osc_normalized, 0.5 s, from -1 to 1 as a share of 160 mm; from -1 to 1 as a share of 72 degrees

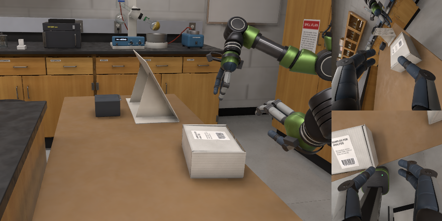R 476 -224 185, 21 1 -98, 7 -100 0, 51, tips 0 -35 146, 12 33 147, -12 33 147. L 385 161 209, 43 -89 -13, -44 -8 -90, 49, tips 0 34 146, 12 -33 147, -12 -33 146. Base. Camera 569 940 464, 8 -95 -29, -99 -10 3

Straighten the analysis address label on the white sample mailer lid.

[0.000, 0.000, 0.000, 0.000, 0.000, 0.000, 0.20, 0.000, 0.000, 0.000, 0.000, 0.000, 0.000, 0.000, 0.000, 0.000, -0.008, -0.001, 0.004, 0.000, 0.000, 0.000, 0.21, 0.000, 0.000, 0.000, 0.000, 0.000, 0.000, 0.000, 0.000, 0.000, 0.000, 0.000, 0.000]
